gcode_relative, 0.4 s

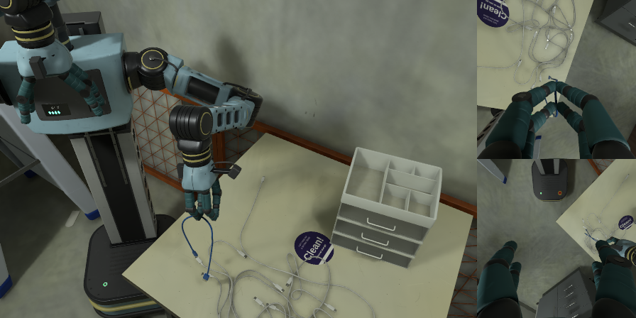R 403 77 1305, 0 0 -100, 0 100 0, 112, tips 19 -66 131, 19 66 131, -19 66 131, -19 -66 131. L 505 324 1058, 26 4 -97, 87 -44 21, 0, tips 19 4 132, 19 -6 133, -19 -7 133, -19 7 133. Camera 1040 300 1698, -73 13 -67, 18 98 0

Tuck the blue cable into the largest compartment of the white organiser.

T2 G91 G1 X-0.3 Y-0.6 Z0.1
